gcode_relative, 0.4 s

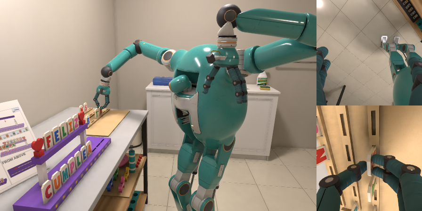R 368 -554 78, 18 -17 -97, -73 64 -25, 5, tips 0 -11 145, 12 12 146, -12 12 146. L 272 354 325, 0 0 -100, 0 -100 0, 126, tips 0 75 145, 12 -74 147, -12 -74 147. Base. Camera 849 827 488, -54 -80 -27, -83 56 0

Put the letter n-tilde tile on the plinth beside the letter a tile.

T1 G91 G1 X-4.1 Y2.7 Z8.0 A0.0 B0.0 C0.0 S0.0
T1 M100 (thumb) 0.0 4.0 -2.3
T1 M100 (index) 0.0 -2.2 -1.4
T1 M100 (middle) 0.0 -2.0 -1.3
